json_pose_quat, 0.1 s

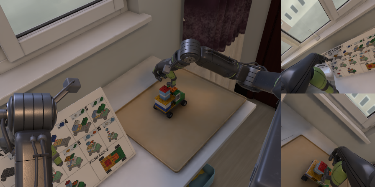R 506 -294 162, 1 -1 -100, 98 -21 2, 15, tips 17 26 106, 17 68 108, 6 44 70, -10 40 61, -22 40 56. L 533 249 365, 0 0 -100, -100 0 0, 96, tips 15 12 123, 21 -106 124, 4 -106 125, -13 -107 122, -28 -104 102. Base. Camera 116 385 835, 45 -59 -67, -84 -53 -9
{"right": {"position": [0.506, -0.294, 0.162], "rotation": [0.008, 0.777, 0.630, 0.003], "gripper": 0.015, "thumb": [0.017, 0.026, 0.106], "index": [0.017, 0.068, 0.108], "middle": [0.006, 0.044, 0.070], "ring": [-0.010, 0.040, 0.061], "little": [-0.022, 0.040, 0.056]}, "left": {"position": [0.533, 0.249, 0.365], "rotation": [0.001, 0.707, -0.707, -0.001], "gripper": 0.096, "thumb": [0.015, 0.012, 0.123], "index": [0.021, -0.106, 0.124], "middle": [0.004, -0.106, 0.125], "ring": [-0.013, -0.107, 0.122], "little": [-0.028, -0.104, 0.102]}, "base": [0.000, 0.000, 0.000]}

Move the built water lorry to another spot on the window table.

{"right": {"position": [0.505, -0.294, 0.164], "rotation": [0.008, 0.776, 0.630, 0.002], "middle": [0.006, 0.044, 0.074], "ring": [-0.009, 0.039, 0.065], "little": [-0.022, 0.040, 0.058]}}
